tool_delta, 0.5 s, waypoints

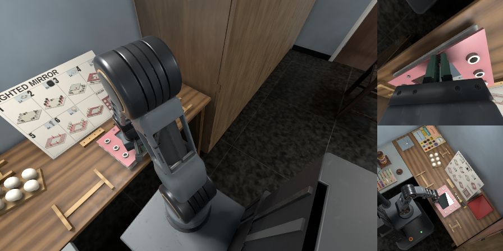R -203 622 355, 1 100 0, -86 1 -51, 8. Base. Head -55 53. Camera 1454, 0 80 61, 100 0 0

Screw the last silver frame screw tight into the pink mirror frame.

R500500501500500536493 B500500500 E500500
